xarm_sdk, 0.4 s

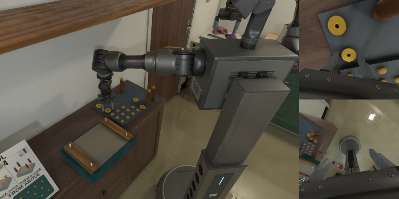R 381 -70 581, 0 0 -100, 0 -100 0, 110. L 380 620 37, 0 0 -100, 28 -96 0, 55. Base. Camera -652 525 970, 76 -14 -64, -14 -99 6
right.set_servo_cartesian([381.0, -69.7, 580.9, 180.0, 0.0, 0.0])
right.set_gripper_position(850)
left.set_servo_cartesian([379.6, 620.0, 36.6, -179.9, 0.0, 16.1])
left.set_gripper_position(426)
base.move(0.0, 0.0, 0.0)

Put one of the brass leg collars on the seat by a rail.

right.set_servo_cartesian([380.5, -69.6, 581.1, 180.0, 0.1, 0.0])
left.set_servo_cartesian([379.4, 621.0, 21.4, -179.9, 0.0, 16.1])
base.move(0.1, 0.0, 0.0)
